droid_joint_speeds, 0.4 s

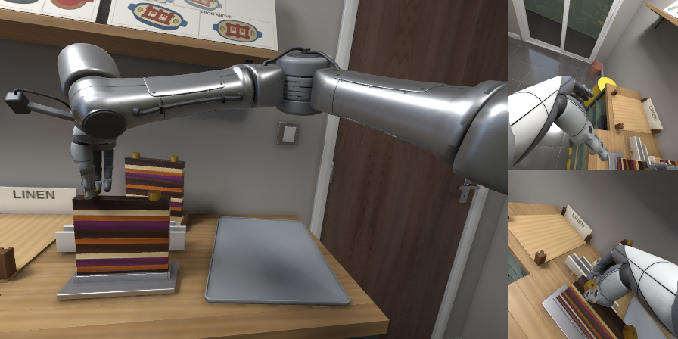R joints 99 37 -90 95 66 -79 99, 740 -27 214, 0 0 -100, 96 -28 0, 18, tips 16 34 135, 25 68 135, 6 68 136, -11 67 131. L joints 93 82 -59 125 -108 88 -22, 575 229 371, 64 -49 -59, -36 -87 33, 104, tips 9 10 133, 25 -112 135, 7 -113 135, -11 -113 131. Torso joints 717. Base. Camera 195 89 386, 66 -72 -21, -72 -69 9

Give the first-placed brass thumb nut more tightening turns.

[0.01, -0.02, 0.00, -0.02, 0.02, -0.04, 0.05, 1.00, 0.008, 0.073, -0.036, -0.004, -0.036, -0.016, 0.000, -0.015, -0.010, 0.000, 0.000, 0.000, 0.00, 0.00, 0.00, 0.00, 0.00, 0.00, 0.00, 0.00, 0.000, 0.000, 0.000, 0.000, 0.000, 0.000, 0.000, 0.000, 0.000, 0.000, 0.000, 0.000, 0.000, 0.000, 0.000, 0.000]
